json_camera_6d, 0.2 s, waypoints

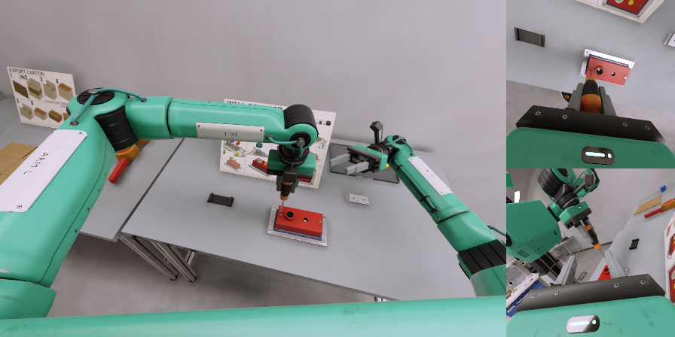R 264 -7 616, -92 28 -27, -36 -38 85, 55. L 92 52 574, 0 66 75, 99 11 -10, 29. Base. Head -2 49. Camera 682, 0 -66 -75
{"right": {"position": [0.264, -0.007, 0.616], "rotation": [-0.133, -0.881, -0.454, -0.360, -0.384, 0.850], "gripper": 0.055}, "left": {"position": [0.092, 0.052, 0.574], "rotation": [0.154, -0.746, 0.648, 0.988, 0.114, -0.104], "gripper": 0.029}, "base": [0.000, 0.000, 0.000], "head": [-0.040, 0.849]}

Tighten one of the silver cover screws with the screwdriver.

{"right": {"position": [0.265, -0.007, 0.616], "rotation": [-0.133, -0.881, -0.454, -0.360, -0.384, 0.850], "gripper": 0.055}, "left": {"position": [0.092, 0.056, 0.577], "rotation": [0.629, -0.587, 0.509, 0.777, 0.471, -0.417], "gripper": 0.000}, "base": [0.000, 0.000, 0.000], "head": [-0.041, 0.849]}
